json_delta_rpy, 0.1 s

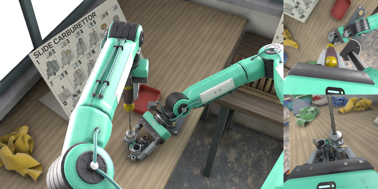R 561 -60 20, 26 85 -47, 96 -29 -1, 75. L 579 -66 279, -1 2 -100, -85 -53 0, 31. Base. Camera 139 433 1053, 40 -51 -76, -79 -61 -1

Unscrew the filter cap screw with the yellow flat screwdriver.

{"right": {"grip": 0.59}, "left": {"position": {"x": -0.3, "y": -0.2, "z": 3.1}, "rotation": {"roll": 0.0, "pitch": 0.0, "yaw": 1.1}, "grip": 0.00}}
